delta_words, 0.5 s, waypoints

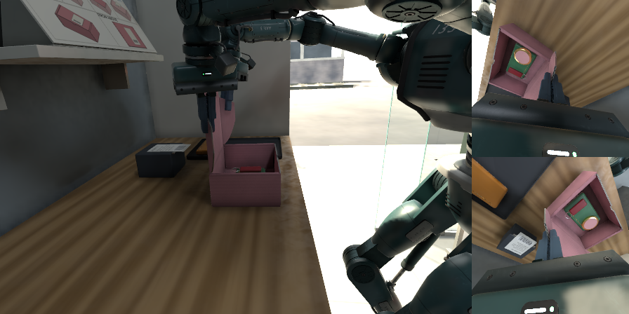R -33 111 801, -11 98 -17, 80 -2 -60, 2. L -61 110 531, -4 98 19, -96 2 -29, 2. Base. Camera 303, -2 32 95, 100 5 0

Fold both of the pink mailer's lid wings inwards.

R right 15 down 1 near 14 cw 30 tipleft 2 close 2 L right 16 down 1 away 9 ccw 31 tipleft 1 close 2 B500500500
